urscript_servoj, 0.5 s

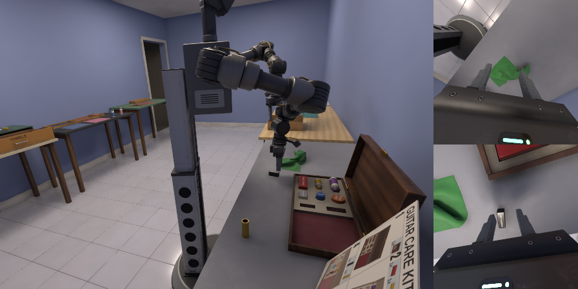R joints 72 0 -113 101 -70 -22 29, 360 -26 64, 0 0 -100, -33 -94 0, 44. L joints 109 41 -125 132 -64 -4 101, 400 281 252, 0 0 -100, 97 26 0, 59. Torso joints 894. Base. Camera 125 -1067 546, -7 95 -32, 100 5 -6
servoj([1.2547, 0.0074, -1.9808, 1.7548, -1.2249, -0.3878, 0.5118]) # right
rq_move(153) # right
servoj([1.9040, 0.7070, -2.1797, 2.2979, -1.1152, -0.0629, 1.7630]) # left
rq_move(117) # left
set_torso([0.894])
set_base([0.000, 0.000, 0.0000])

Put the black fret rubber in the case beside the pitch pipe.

servoj([1.2053, -0.0634, -1.9743, 1.7139, -1.2421, -0.4161, 0.7041]) # right
servoj([1.9028, 0.7086, -2.1804, 2.2974, -1.1142, -0.0644, 1.7607]) # left
set_base([0.000, 0.000, -0.0002])
